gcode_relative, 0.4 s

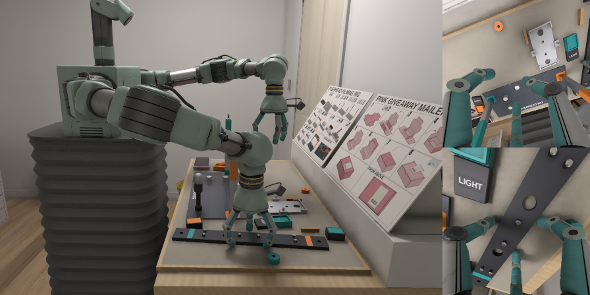R 480 -320 28, 1 6 -100, -9 -99 -6, 81, tips 0 -49 146, 42 25 146, -42 24 146. L 583 11 214, 2 -7 -100, 20 -98 7, 61, tips 0 19 149, 43 -24 146, -42 -23 147. Base. Camera 402 -1041 455, 0 97 -25, 100 0 1

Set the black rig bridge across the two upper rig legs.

T1 G91 G1 X0.0 Y0.0 Z0.0 A0.0 B0.0 C0.0 S74.9
T1 M100 (thumb) 0.0 19.2 0.0
T2 G91 G1 X0.3 Y-0.1 Z-0.2 A0.0 B0.0 C0.0 S60.7
